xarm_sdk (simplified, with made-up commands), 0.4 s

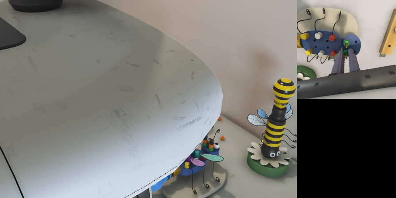R 575 615 861, 1 -1 -100, -25 97 -1, 12. Base. Camera 44 -348 1493, 53 68 -51, 79 -61 0
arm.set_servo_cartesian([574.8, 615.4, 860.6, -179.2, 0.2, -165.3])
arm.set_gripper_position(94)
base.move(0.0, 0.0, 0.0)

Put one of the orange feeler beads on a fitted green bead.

arm.set_servo_cartesian([574.7, 615.4, 859.8, -179.2, 0.2, -165.1])
arm.set_gripper_position(210)
base.move(0.0, 0.2, 0.0)
